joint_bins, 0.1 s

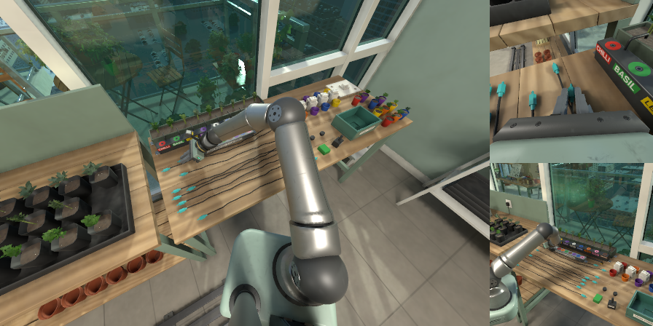R joints -17 61 37 89 45 32 62, 394 552 18, -33 75 -57, 92 40 -1, 13. Torso joints 470. Base. Head 11 56. Camera 2 164 669, 55 11 -83, 20 -98 0

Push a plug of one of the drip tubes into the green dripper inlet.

128 125 128 129 128 129 130 1 128 128 128 128 128 128
